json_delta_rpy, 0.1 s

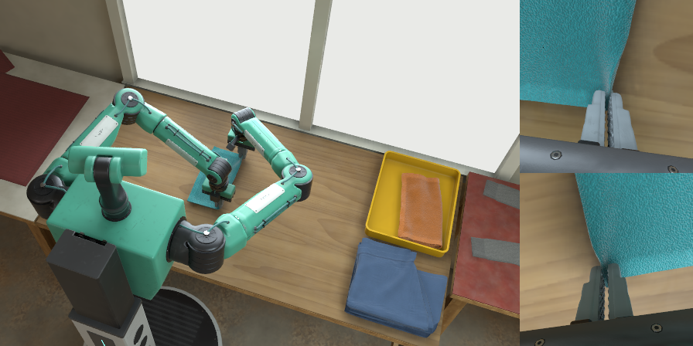R 677 -140 27, -1 1 -100, 1 100 1, 5. L 429 -140 29, 0 2 -100, -1 -100 -2, 4. Base. Camera -609 -608 1780, 56 17 -81, 33 -94 3

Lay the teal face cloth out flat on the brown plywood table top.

{"right": {"grip": 0.06}, "left": {"grip": 0.06}}
